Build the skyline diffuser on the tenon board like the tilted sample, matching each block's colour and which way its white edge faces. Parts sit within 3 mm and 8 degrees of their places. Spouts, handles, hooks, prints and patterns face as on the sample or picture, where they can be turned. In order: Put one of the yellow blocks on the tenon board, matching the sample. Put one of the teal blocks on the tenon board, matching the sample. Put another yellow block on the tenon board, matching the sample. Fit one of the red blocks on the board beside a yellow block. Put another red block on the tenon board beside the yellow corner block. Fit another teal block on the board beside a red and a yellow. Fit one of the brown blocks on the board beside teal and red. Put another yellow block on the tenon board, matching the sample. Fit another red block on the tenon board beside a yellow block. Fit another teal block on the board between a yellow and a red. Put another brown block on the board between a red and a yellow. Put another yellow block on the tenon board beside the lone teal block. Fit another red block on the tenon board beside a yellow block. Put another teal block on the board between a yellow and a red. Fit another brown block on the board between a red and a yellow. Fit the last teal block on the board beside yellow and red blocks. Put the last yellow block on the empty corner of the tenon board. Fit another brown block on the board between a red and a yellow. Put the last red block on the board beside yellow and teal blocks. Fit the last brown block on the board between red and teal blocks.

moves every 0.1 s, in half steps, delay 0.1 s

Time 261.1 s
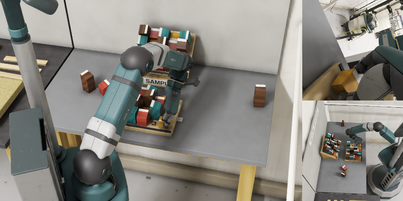C542 R496806563462593501489497401020t514522624i516570625m506545563e476708529

R498522500t506537486i506464485
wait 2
R498514500
Rt504529491i504472490
R500508500t501510498i501490498
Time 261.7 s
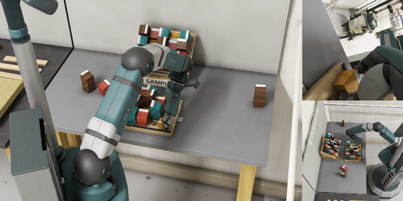C542 R496808563462593501489497401020t513522624i515570625m506545563e476709529

R500502500t500499500i500501500
R500500500t500497500i500503500
R500496498t501499500i501500500
R500478498t501498500i501501500
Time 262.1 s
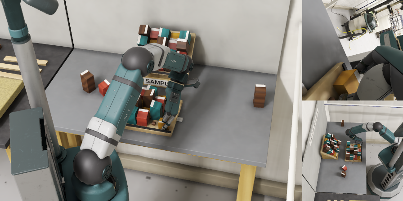C542 R496808563462593501489497401024t512520624i514574625m506545563e476709529

R500452500502498500500t501491500i500508500m500499503
R496418501514490502500t501491500i500508500m500499506
R488394502528478503500t501494500i500505500m500498507
R467394510538464505500t501499500m500499507
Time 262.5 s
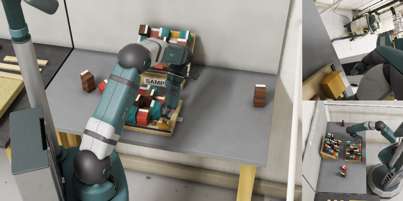C542 R496796564461592505493503400035t514512624i515580625m506544567e474703525

R447410522542452505500t501501500m500500505
R431444534542442505500
R423474539542438503500
R420494540542436501500m500500501
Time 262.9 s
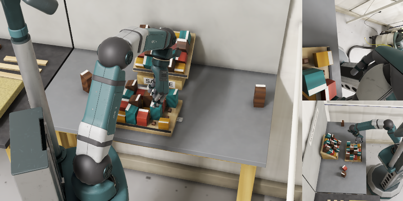C542 R485780568455588516523529407035t514512624i515580625m506543573e462689513

R422502543542434501500
R426506545540432499500
R428506547540432499500
R431506552541432497500
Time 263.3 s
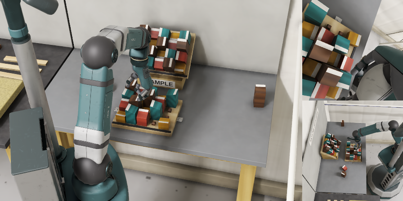C542 R466780579445581517564555446034t515512624i515580625m506543574e451683506

R433506556541432493500
R432506560539432491500
R432504562540432489500
R431504568540432487500
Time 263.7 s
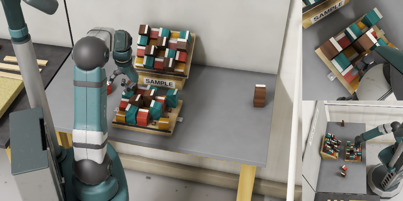C542 R451781590441580511581559499034t515512624i515580625m506543574e446681504

R431504570540434485500
R430504574538436483500
R430504578539440481500
R427504582541442479500
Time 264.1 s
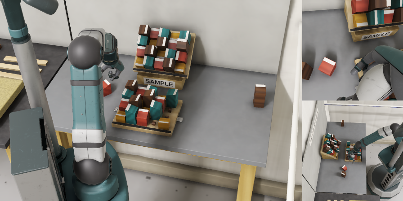C542 R437782605447584506574543552034t515512624i515580625m506543574e442682506

R425506583541444477500
R423512583539448477500
R425518581535454478500
R444526562526468483500
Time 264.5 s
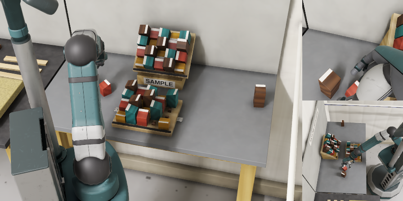C542 R422784622458590511550513586034t515512624i515580625m506543574e438686514

R467530536517480490500
R486520516511492495500
R495508505504498499500
hold
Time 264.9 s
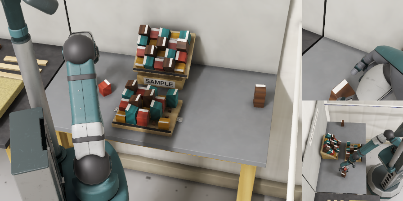C542 R416788629463591516539500592034t515512624i515580625m506543574e435691521

hold
R500514498500500500500
R500526498
R502536500
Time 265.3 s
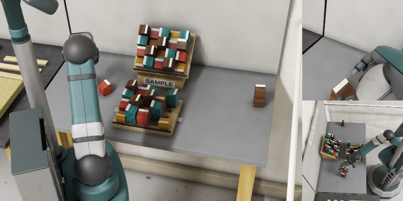C542 R416790629463591516538500592034t515512624i515580625m506543574e435691522

R502536500
R500532500
R500520500t500505500i500495500
hold
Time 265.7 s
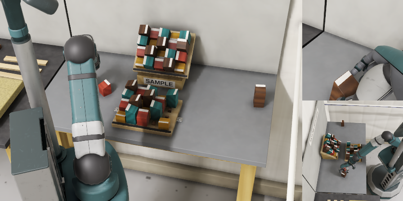C542 R416797629463591516538500592034t515512624i515580625m506543574e434694525

Rt500505500i500495500
R500500500t500504500i500495500
Rt500504500i500495500
Ri500495500
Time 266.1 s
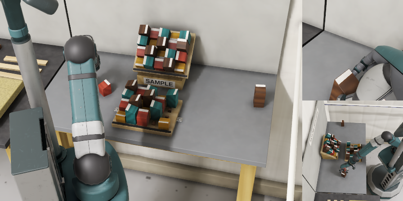C542 R416798629463591516538500592027t515517624i515575625m506543574e434694526

Ri501497500
Rm500500497
R500500500498498498500t501505499i501496499
R500498500495490489500m500500497
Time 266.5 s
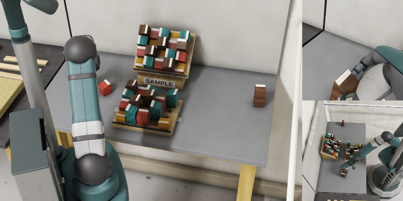C542 R416798629463591516538500592025t515518624i515573626m507543572e434694526

R498498502494480481500t501504500m500500497
R496498503493468473500
R494498503492462469500
R492498501494458467500m500500499
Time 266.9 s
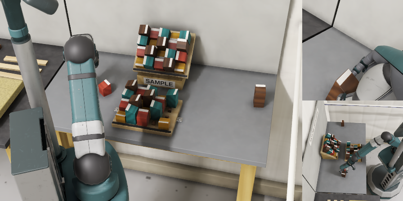C542 R416798629475597506522500598024t515519624i516572625m507544569e434695526

R492500501498458468500
R494500499500458470500
R494500499502456470500
R494500499504456468500
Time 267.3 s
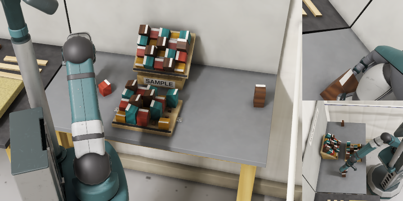C542 R416798629497600500491500600024t516519624i516572625m507544568e433696528

R494500497508456469500
R492500497510458471500
R493500495512458471500
R495500495511464475500
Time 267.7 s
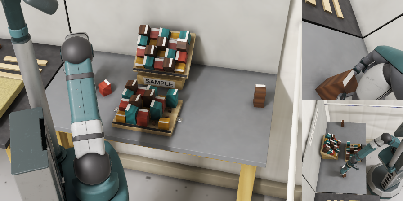C542 R415798629518598508461500592023t516519624i516572625m507544568e431696527

R497500496510472481500
R498500498505486489500
hold
R500500500500500500500
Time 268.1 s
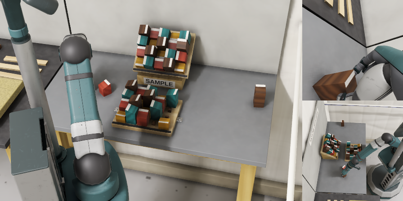C542 R415798629528594518446500584023t516519624i516572625m507544568e431695526

hold
Rt500505499i500495499
Rt500510498i501490498m500500499
R500494500t500516497i501485497m500501498
R502476498496506503500m500500497
R506456499491516511500t501516497i502485497m500500497
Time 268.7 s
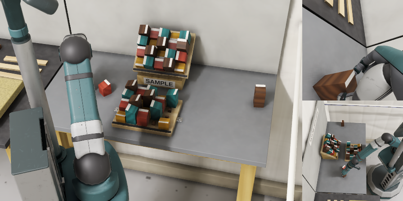C542 R415798629528594518446500584022t516520624i515571625m507544568e431695526

R519434492481534522500m500500497
R534422482472552529500
R548430472468562532500m500501498
R557448463468568530500
